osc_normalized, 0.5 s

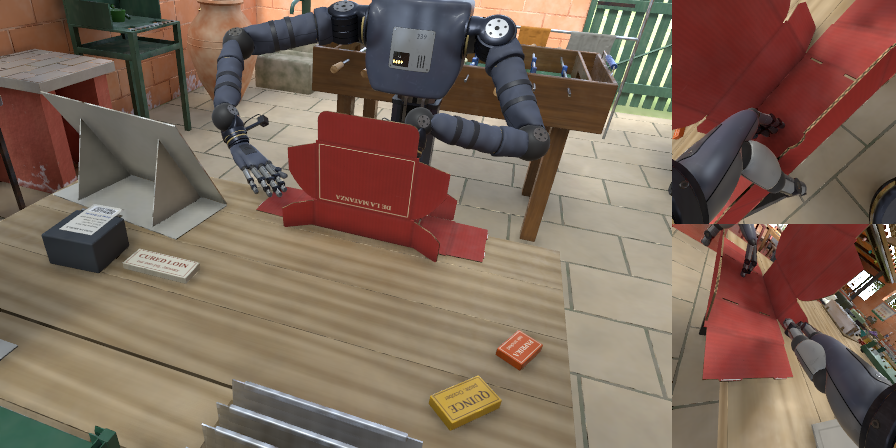R 560 -271 808, 11 20 -97, 51 83 23, 29, tips 55 104 74, 27 143 97, 5 153 102, -17 144 98, -40 120 88. L 476 65 805, -14 3 -99, -97 21 14, 90, tips 16 4 125, 21 -101 126, 4 -101 125, -12 -102 121, -28 -101 104. Base. Camera 1594 269 1422, -81 -26 -52, -33 94 5

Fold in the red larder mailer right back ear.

[0.479, 0.112, -0.183, -0.036, 0.022, 0.118, 0.39, 0.000, 0.000, 0.000, 0.000, 0.000, 0.000, 0.000, 0.000, 0.000, 0.000, 0.000, 0.000, 0.000, 0.000, 0.000, 0.000, 0.000, 0.000, 0.000, 0.000, 0.000, -0.90, -0.007, 0.003, -0.001, 0.000, 0.000, 0.000, 0.000, 0.000, 0.000, 0.000, 0.000, 0.000, 0.000, 0.000, 0.000, 0.000, 0.000, 0.000]
